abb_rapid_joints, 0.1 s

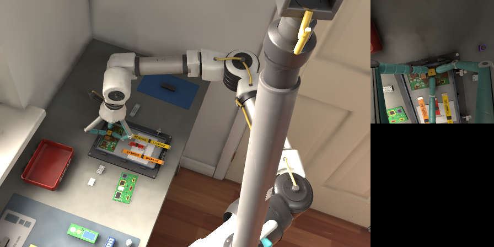R joints 106 30 -102 83 -87 75 -27, 644 -48 776, 10 7 -99, -16 -98 -8, 21, tips 0 -16 167, 15 8 167, -15 9 168. Torso joints 206. Camera -29 344 2037, 37 -42 -83, -62 -77 11
MoveAbsJ [106.4,29.7,-101.9,83.5,-86.7,75.0,-27.5], vmax, fine, tool0;
g_MoveTo 20.9;
Set_thumb [0.0,-16.4,167.3];
Set_index [14.8,8.4,167.5];
Set_middle [-14.8,8.6,167.8];
Set_torso [206.3];

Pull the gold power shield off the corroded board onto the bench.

MoveAbsJ [106.0,29.7,-102.0,83.4,-87.0,74.6,-27.3], vmax, fine, tool0;
Set_index [14.9,8.5,167.1];
Set_middle [-14.8,8.7,167.7];
